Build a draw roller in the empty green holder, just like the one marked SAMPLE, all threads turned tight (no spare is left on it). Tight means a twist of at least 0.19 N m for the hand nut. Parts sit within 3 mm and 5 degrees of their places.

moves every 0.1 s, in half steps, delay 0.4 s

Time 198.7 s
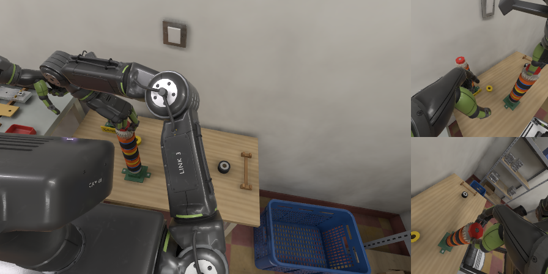C553 R453636357500600499600500491034t516520625i524570626m506569625r490543556l478542551e495576329 L406633375544587478455500411047t515496625i515410626m506457574r490459566l478461559e333624308

R502498498502404500500r500499504l501498504
R502498498500400500500l501498503e572498506
R502498498500398502500r500500502
R502498498500398502500r500500502l500500502
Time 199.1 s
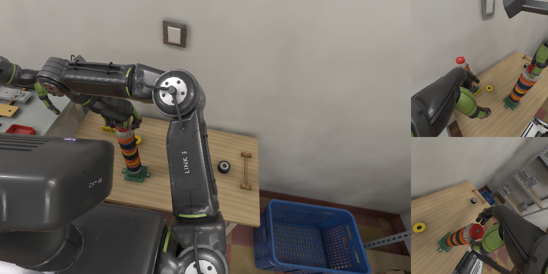C553 R453636357500600499597500524051t516513624i524579625m506579625r490541558l478541553e499574329 L406633375544587478455500411047t515496625i515410626m506457574r490459566l478461559e333624308

R502498498500398500500r500500502e594530510
R502498498500396500500r500500502l500500501
R502498498500396500500r500500502l500500501
R502498498502400500500r500500502
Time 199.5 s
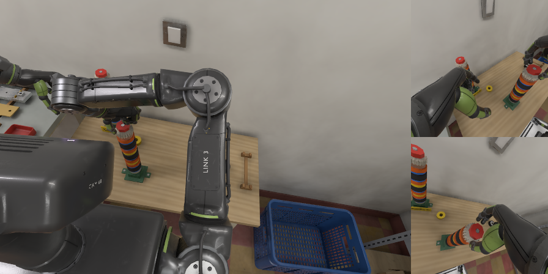C553 R453636358500600499555501584052t515513625i524580626m506581625r490540562l479538557e515573330 L406633374544587478455500411047t515496625i515410626m506457574r490459566l478461559e333624308

R500500498500406502500e568550498
R500500498500416502500
R500498498500424502500
R500500498500430500500
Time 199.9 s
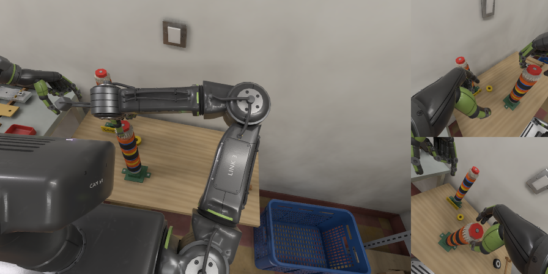C553 R453636358501600499480501598052t515513625i524580626m506581625r490540565l478539559e535581331 L406633375544587478455500411047t515496625i515410626m506457574r490459566l478461559e333624308

R502498498500432500500
R502498498500430500500
R500500498500426500500
R500500496500422500500
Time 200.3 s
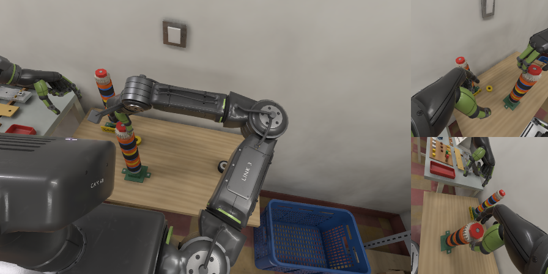C553 R452636357500600500425500566052t515513625i524580626m506581625r490540566l478539559e547592330 L406633375544587478455500411047t515496625i515410626m506457574r490459566l478461559e333624308

R502498496500414500500
R500498498500408500500e438528527
R500500498500400500500e426508524
R500500496502406500500
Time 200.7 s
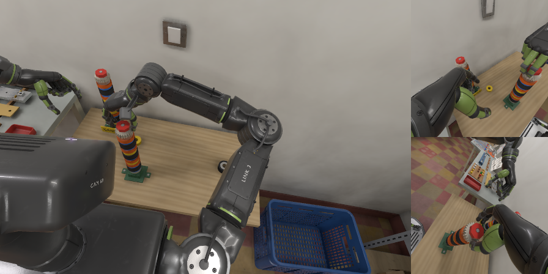C553 R452636358500600500402500519052t515513625i524580626m506581625r490540566l478539559e547602333 L406633375544587478455500411047t515496625i515410626m506457574r490459566l478461559e333624308

R502498496502420500500
R502498496500446500500
R502498496500474500500
hold
